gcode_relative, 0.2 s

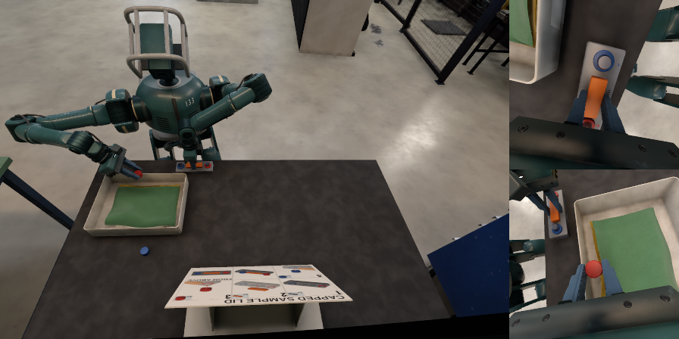R 328 -198 108, 14 55 -82, 97 -25 -1, 26. L 288 19 35, 0 -1 -100, -97 25 0, 25. Base. Camera 979 8 863, -56 25 -79, 33 94 6

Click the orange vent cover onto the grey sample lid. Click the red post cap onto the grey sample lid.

T1 G91 G1 X0.0 Y0.0 Z0.0 A0.0 B0.0 C0.0 S0.4
T2 G91 G1 X-0.1 Y-0.1 Z7.4 A0.0 B0.0 C0.0 S0.0
